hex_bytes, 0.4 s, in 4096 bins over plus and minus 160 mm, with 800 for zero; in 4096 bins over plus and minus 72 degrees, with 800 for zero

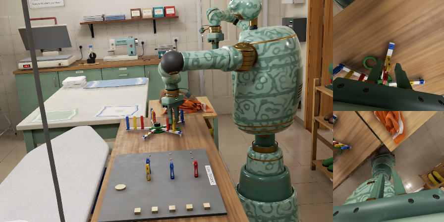R 250 270 2053, 0 100 0, 44 0 90, 21. L 0 525 1726, -1 100 -1, -66 -1 -76, 33. Base. Camera 598, -2 27 96, 100 7 0

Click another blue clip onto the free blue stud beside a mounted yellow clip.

800800800800800800CEB8D79AB4CE804808867B2B800800800
